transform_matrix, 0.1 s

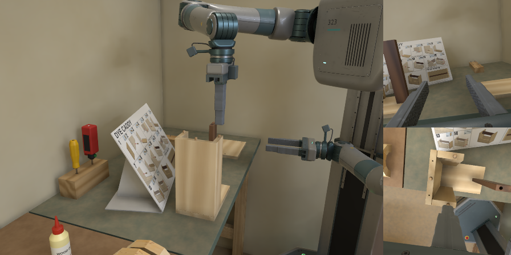R 559 -61 308, 0 1 -100, -75 -66 -1, 0. L 236 -185 137, 67 -74 -1, -74 -67 0, 76. Base. Camera 1007 618 538, -44 -85 -30, -89 46 0
right matrix: 0.660 -0.752 0.002 0.559 -0.751 -0.660 0.013 -0.061 -0.009 -0.010 -1.000 0.308; gripper: 0.000
left matrix: 0.008 -0.740 0.673 0.236 -0.005 -0.673 -0.740 -0.185 1.000 0.003 -0.010 0.137; gripper: 0.076
base: 0.000 0.000 0.000

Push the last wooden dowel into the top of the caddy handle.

right matrix: 0.663 -0.749 0.003 0.556 -0.749 -0.663 0.013 -0.073 -0.008 -0.011 -1.000 0.342
left matrix: 0.007 -0.740 0.673 0.235 -0.006 -0.673 -0.740 -0.185 1.000 0.001 -0.009 0.137
